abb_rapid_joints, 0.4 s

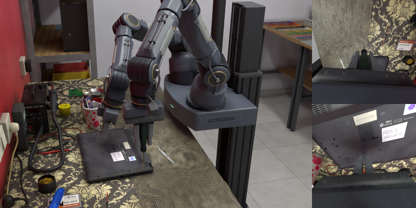R joints -31 80 31 65 -71 64 -92, 489 209 70, 30 -3 -95, 8 100 -1, 7. L joints -5 31 -60 88 15 60 37, 396 507 195, 0 0 -100, 100 0 0, 26. Torso joints 498. Base. Camera 588 1452 747, -22 -89 -41, -97 23 1
T_ROB_R: MoveAbsJ [-30.9,79.9,31.1,64.7,-71.1,64.0,-92.3], vmax, fine, tool0;
T_ROB_R: g_MoveTo 6.7;
T_ROB_L: MoveAbsJ [-4.9,31.1,-60.4,88.1,15.2,60.1,36.6], vmax, fine, tool0;
T_ROB_L: g_MoveTo 26.2;
Set_torso [497.8];
Set_base [0.0,0.0,0.0];

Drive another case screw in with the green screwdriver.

T_ROB_R: MoveAbsJ [-26.8,84.9,38.5,51.5,-57.9,74.2,-109.2], vmax, fine, tool0;
T_ROB_R: g_MoveTo 8.3;
T_ROB_L: MoveAbsJ [-4.9,31.0,-60.4,88.1,15.2,60.1,36.6], vmax, fine, tool0;
T_ROB_L: g_MoveTo 0.0;
Set_base [-0.1,0.0,0.0];
